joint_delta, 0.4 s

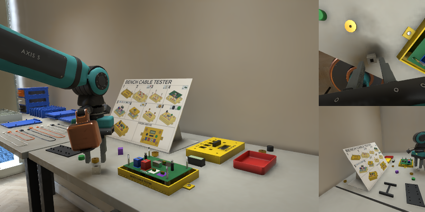R joints -22 -19 127 0 72 151, 416 144 47, 0 0 -100, 79 -62 0, 34. Camera 160 -493 281, 61 78 -13, 79 -62 -3

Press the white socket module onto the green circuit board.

R503506520503475496500
